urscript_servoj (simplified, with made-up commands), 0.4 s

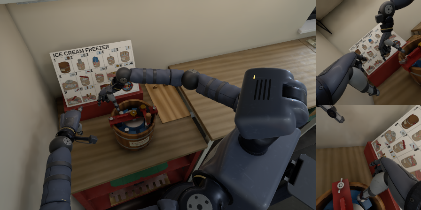R joints 75 8 -73 54 68 -62 29, 679 29 213, -22 17 -96, 93 33 -16, 69, tips 15 -10 123, 15 104 124, 6 44 74, -10 40 66, -21 39 60. L joints 89 57 -101 91 128 -15 -42, 651 197 297, 36 -35 -87, -62 60 -50, 69, tips 15 10 123, 15 -104 124, 6 -44 74, -9 -40 66, -21 -39 60. Torso joints 726. Base. Camera 101 396 1063, 36 -51 -78, -76 -64 6
right: servoj([1.3073, 0.1382, -1.2746, 0.9397, 1.1853, -1.0846, 0.5140])
right: rq_move(71)
right: set_thumb([0.015, -0.010, 0.123])
right: set_index([0.015, 0.104, 0.124])
right: set_middle([0.006, 0.044, 0.074])
right: set_ring([-0.010, 0.040, 0.066])
right: set_little([-0.021, 0.039, 0.060])
left: servoj([1.5498, 1.0001, -1.7598, 1.5938, 2.2310, -0.2598, -0.7285])
left: rq_move(72)
left: set_thumb([0.015, 0.010, 0.123])
left: set_index([0.015, -0.104, 0.124])
left: set_middle([0.006, -0.044, 0.074])
left: set_ring([-0.009, -0.040, 0.066])
left: set_little([-0.021, -0.039, 0.060])
set_torso([0.726])
set_base([0.000, 0.000, 0.0000])

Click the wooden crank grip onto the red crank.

right: servoj([1.3216, 0.2629, -1.3355, 1.0946, 1.0774, -1.0838, 0.6415])
right: rq_move(72)
right: set_ring([-0.010, 0.041, 0.065])
left: servoj([1.5490, 1.0008, -1.7577, 1.5928, 2.2324, -0.2619, -0.7301])
left: set_index([0.015, -0.103, 0.125])
left: set_middle([0.006, -0.043, 0.075])
left: set_ring([-0.010, -0.040, 0.066])
set_base([0.000, 0.000, 0.0002])
